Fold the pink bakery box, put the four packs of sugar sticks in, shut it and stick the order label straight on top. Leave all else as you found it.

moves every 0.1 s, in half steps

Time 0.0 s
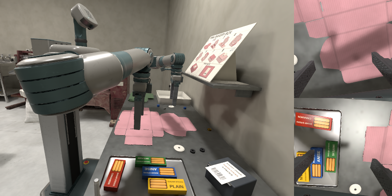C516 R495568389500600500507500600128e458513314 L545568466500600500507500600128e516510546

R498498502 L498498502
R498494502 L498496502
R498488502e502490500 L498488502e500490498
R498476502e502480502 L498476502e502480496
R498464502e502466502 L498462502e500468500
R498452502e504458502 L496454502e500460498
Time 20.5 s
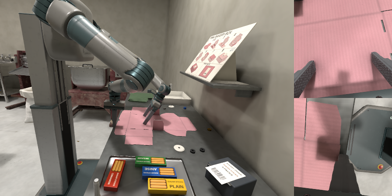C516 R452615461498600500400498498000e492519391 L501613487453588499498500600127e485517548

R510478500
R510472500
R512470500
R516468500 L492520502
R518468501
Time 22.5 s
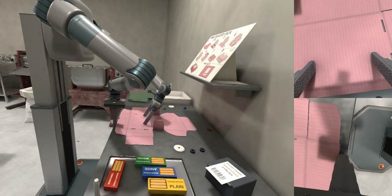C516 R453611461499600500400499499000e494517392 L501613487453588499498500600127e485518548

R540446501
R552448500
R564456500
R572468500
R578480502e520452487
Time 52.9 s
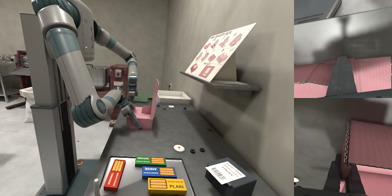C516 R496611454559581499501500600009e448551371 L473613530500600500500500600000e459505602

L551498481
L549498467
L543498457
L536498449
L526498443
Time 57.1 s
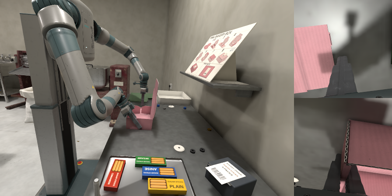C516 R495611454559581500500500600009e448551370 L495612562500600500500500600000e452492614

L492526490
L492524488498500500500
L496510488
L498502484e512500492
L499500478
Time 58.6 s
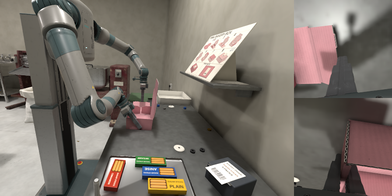C516 R495611454559581499500501600009e448551370 L495599554500600498500502600000e453488614

L497476450474500499500
L498490442470500499500e490500506
L498508440466500501500e492510502
L498524444468500501500e496520496
L497544458478500499500e502528490
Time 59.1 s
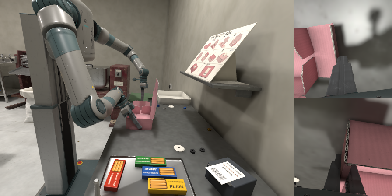C516 R495611454559581499500501600009e448551370 L494599543500597477500523597000e450489616

L499554472490500500500e513536480
L496562486512500500500e531538467
L498560494530500501500
L498550498540500499500
L500536500542500497500
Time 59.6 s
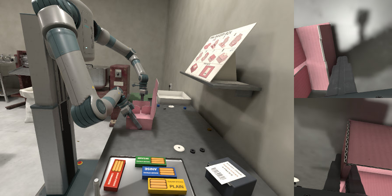C516 R495611454559581499500501600009e448551370 L494612540499599486500514599000e457497608

L500520494530500497500
L500506486
L500492486504500500500
L498482488496500500500
L498472490486500500500
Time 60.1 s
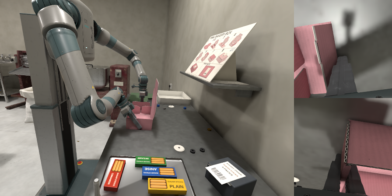C516 R495611454559581499500501600009e448551370 L494614539500600498500502600000e462500603

L498466488476500499500
L498462484466500501500
L499462478458500501500e459474541
L499464472456500499500e459480537
L499466468454500499500e461486531
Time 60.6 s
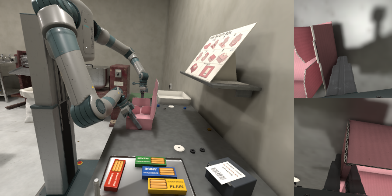C516 R495611454559581499500501600009e448551370 L494607536499596473500527596000e454494612

L499470462454500499500
L499476460456500499500
L499480462456500499500
L499482468458500499500
L499484474460498499500
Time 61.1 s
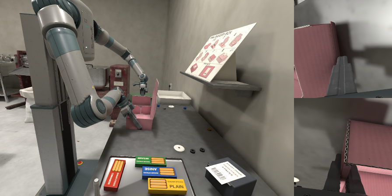C516 R495611454559581499500501600009e448551370 L494601528500580440500560580000e445497616

L501486478464498499500
L500490484476500499500
L500494492488500500500
hold
hold
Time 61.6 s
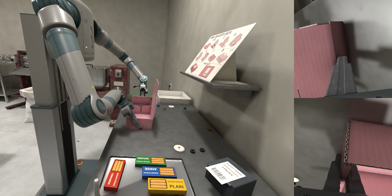C516 R495611454559581499500500600009e448551370 L494600526500571429500571571000e440502616

hold
L498498498500500500540
L498498498500500500540
L498496496500500500531
hold
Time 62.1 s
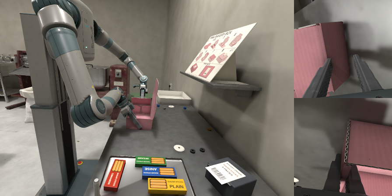C516 R495611454559581500500500600009e448551370 L494600526500571429500571571048e440502616

hold
hold
L498492492
L499478480498502500500
L499466468492502496500
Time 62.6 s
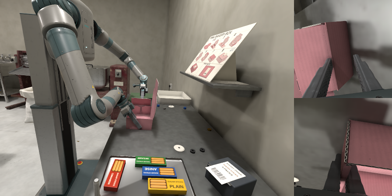C516 R495611454559581499500501600009e448551370 L494599525500570429500571570048e441502616

L497462458488500490500
L495466454486500486500
L495474456491500482500e492506502
L497486460499500480500e502498500
L495498466509498478500e518484499
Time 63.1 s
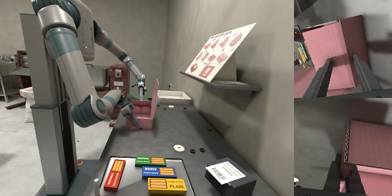C516 R495611454559581499500501600009e448551370 L494593515508565425510575566048e439502617

L497502474517498480500e534468497
L496504484518498485500e546458493
L496504492518498489500e540466493
L496506494516498490500
L494508494516496490500
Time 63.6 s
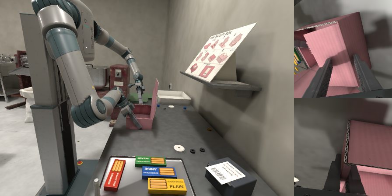C516 R495611454559581500500501600009e448551370 L494594512517573433516565575048e446495616

L494512494520494489500e474544495
L496518494526492485500e458568491
L498522494531490483500e456580483
L500524494535488481500
L502526496537486479500
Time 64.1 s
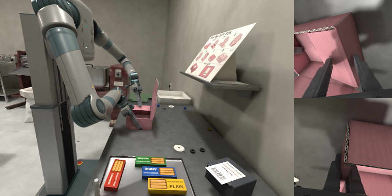C516 R495611454559581499500501600009e448551370 L493598511531583453517543588048e438508614

L504528496539484477500
L504530500537484477500
L504532502533484477500
R498498500 L502534506531484479497
L502536510531482481500
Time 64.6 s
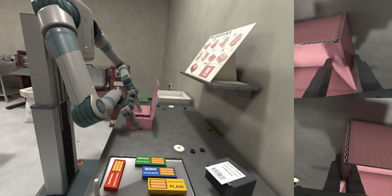C516 R495611454559581499500501600009e448551370 L494604511549584478512519597048e436525604

L502536514531480483500
L502536516526482487500
L500530514522486491500
L500518510514492494500
hold
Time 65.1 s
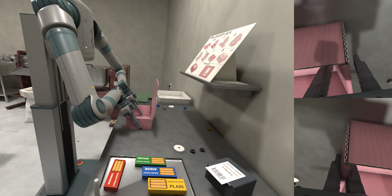C516 R495611454559581500500500600009e448551370 L495610514558581499501501600046e434536594

L498502502502500498503
L498500502e508496500
L498500502500500500500e508496500
hold
hold
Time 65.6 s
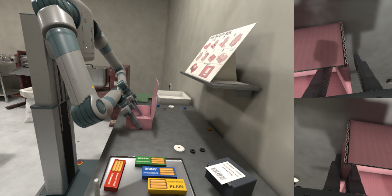C516 R495611454559581500500500600009e448551370 L495611514559581499501500600049e435536594

R498498498500500500513 L498498500500500500460
L498498500500500500460
L498498498500500500460
L498500500502500500490
R494490500 L498502502504500500490
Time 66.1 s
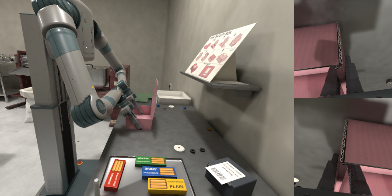C516 R495611454559581499500500600022e448551370 L495611514559581499501501600018e434536595

R480468499 L498502504502500500495
R466444499e502500500 L500500508502498502492
R452422499e502500502 L500500508502498502495
R448412500e504502508 L500500504502500500495
R450418501e502504512 L498500502500500500495
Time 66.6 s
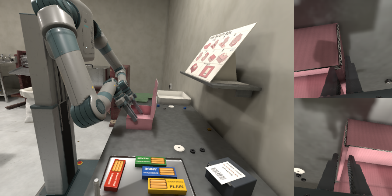C516 R487596454559581500500500600022e448551370 L495611515559581500500500600009e434536595

R466434513504500504500e507504520 L498500500
R495450544512500514500e523500533
R524462583523498527500e539496549
R542474621533494537500e550494564
R548484645537490541500e552494574
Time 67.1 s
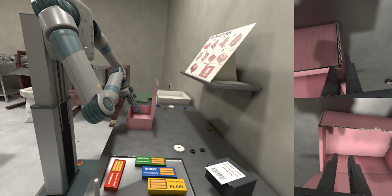C516 R489587470543589514499485599022e454551379 L495611515559581500500500600009e434535595

R545494657539488541500e546494579
R543500661539488539500e540494581
R539504659539488537500e534492583
R538504649537488533500e530492581
R530502623531490527500e522492569
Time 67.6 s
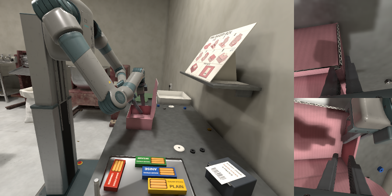C516 R499587506513590542499458591022e463550398 L495611516559581500500500600009e434535595

R523500587523494519500e517494551
R511500546
hold
R498498502504500500500
R498500498502500500500
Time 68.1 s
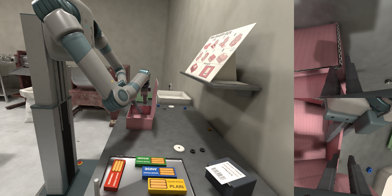C516 R501587515507587549500450587022e465549405 L495611516559581500500500600009e434536595

hold
R498506498500500500478
R498524498
R498538498
R498540500
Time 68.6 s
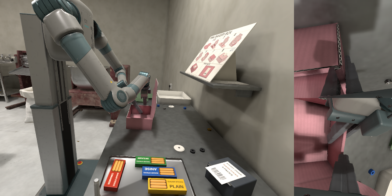C516 R501592515507587550500450587000e464550405 L495611516559581500500500600009e434536595

R498534500
R500532502
R500536502
hold
hold
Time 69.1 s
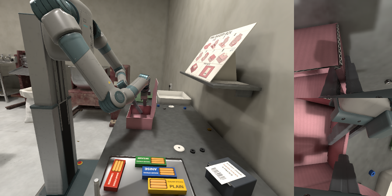C516 R501594515507586551500448586000e462551404 L495611516559581499501500600009e434535595

hold
hold
hold
R500538500 L498500498502500500510
R500542502 L498500498502500500503
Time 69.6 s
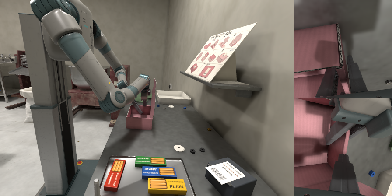C516 R501595515506585552500448585000e462551404 L495611516559581499501501600019e434535595

hold
hold
hold
hold
hold
R498502494492502498540 L500498496500498500517
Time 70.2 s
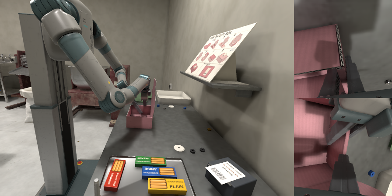C516 R501595516506585552500448585000e462551405 L495611516559581499501500600015e434535595

R496468484490500498540
R489444452486500500540
R479432409482498503529e530472449 L498490498502500502500
R468452369476498505500e526470423 L488456498502500512500
R466472349472496507500 L480418497501500522500
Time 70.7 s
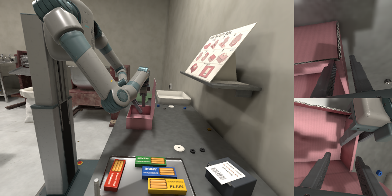C516 R498585502504591542500458591056e466548397 L495609516556583500500500600030e435535595

R473488341474496507500 L474380499501500534500e559444520
R481494339476496507500 L472364501501504540500e571430520
R491498340480498505500 L482370513501524536500e561408540
R497498340482498503500 L491390526499548526500
R501500340484500502500 L499412540497566518500
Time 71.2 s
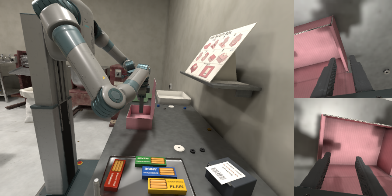C516 R495584463500597525500475597056e465542373 L491580519532594493518501598030e447518603

R501500344486500500500 L503424544496574514500
R503500344486500500500 L507430546494578510500
R503500344486500502500 L509432546494578510500
R505500344486500502500 L511434546494578508500
R505502344486500502500 L515436544494580508500
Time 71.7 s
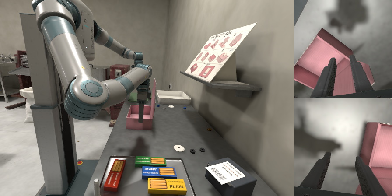C516 R496584427500599515500485599056e457531346 L493565530514596475571508570030e442493619

R503500344486500500500 L527444537492580502500
R503500344486500500500 L543452527490578498500
R505500344486500500500 L570466510488576490500
R505506346486500500500 L588476497486574486500
R504528358488500500500 L588486487486562484500
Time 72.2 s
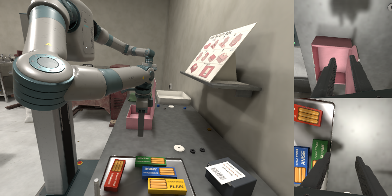C516 R497585392500600504500496600056e445516325 L507556533499593462598507516030e445486619

R504554376488500500500 L572492486486546484500e545510471
R500576416 L544496489492526488500e527506483
R497578454 L518498497496512494500e516498490
R496554484 Le506500496
hold
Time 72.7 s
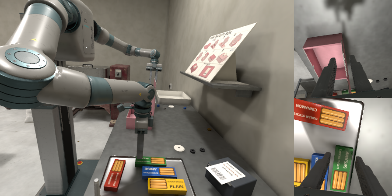C516 R498599377499600500500500600056e437513320 L515555532498591458600502499030e452486616

hold
hold
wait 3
R498498502 L496500502
hold
hold
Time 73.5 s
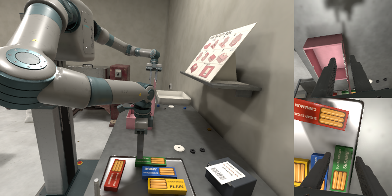C516 R498600377500600500500500600056e437514320 L515556532498591458600502500030e451487616

hold
R500526502
R500554502
R498566502
R498558500
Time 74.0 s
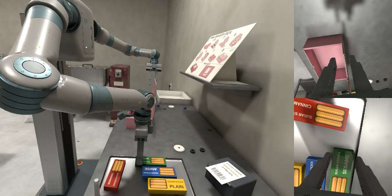C516 R498609378500600500500500600056e437518323 L514556532498591458600502500030e451487616

R498536500
hold
hold
hold
R498500500498500500495
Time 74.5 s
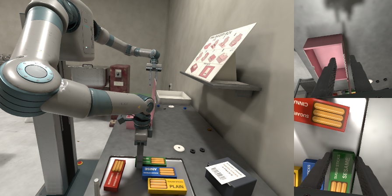C516 R498612378500600500500500600056e437520324 L514556532498591458600502500030e451487616

hold
R498500500500500500495
R498500498500500500495
R498500498
R498500498498500500495
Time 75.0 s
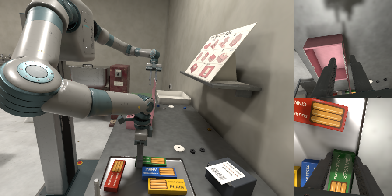C516 R498612378500600500500500600048e437520324 L514556532498591458600502500030e451487616

hold
hold
R498480498e508488494
R498444498
R498404506500500500505
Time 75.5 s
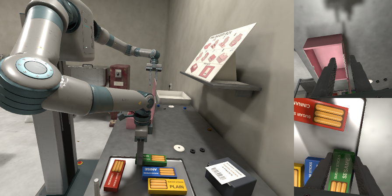C516 R498606378500600499500501600047e438518323 L515556532498591458600502500030e451487616

R491382518
R483386542
R472406571
R463436597
R457464615
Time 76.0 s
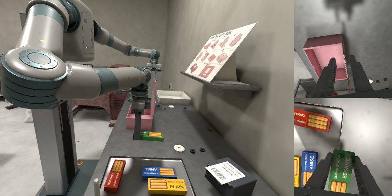C516 R494586389500600499500501600047e442514322 L514556532498591458600502500030e451487616

R454484623
R454496625
R458498627
R462500627e559554592 L498498500
R468500629e579528592
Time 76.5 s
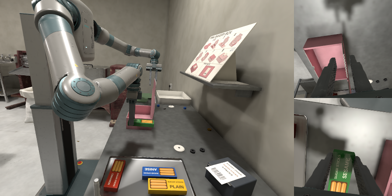C516 R484584421500600499500501600047e452529341 L514556532498591458600502500030e451487616

R472500629e589514595
R478500629e593504601
R484500630e595494607
R490500630e593486615
R494502630e580488620
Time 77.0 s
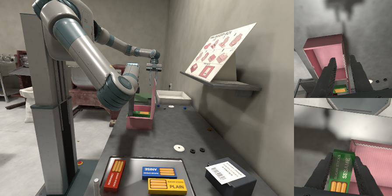C516 R480585451500600499500501600047e474530365 L515556532498591458600502500030e451487616

R498502630e562496624
R502500630e558488626
R502500630e546488627
R504500630e532492627
R502502622e514502620
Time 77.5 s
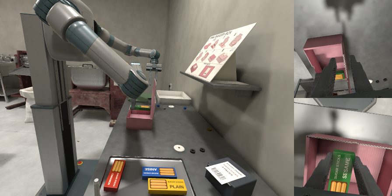C516 R481586481499600499500501600047e486528395 L515556532498591458600502500030e451487616

R503500610e507502608
R500500580e502500578
R499498542
hold
R498498500
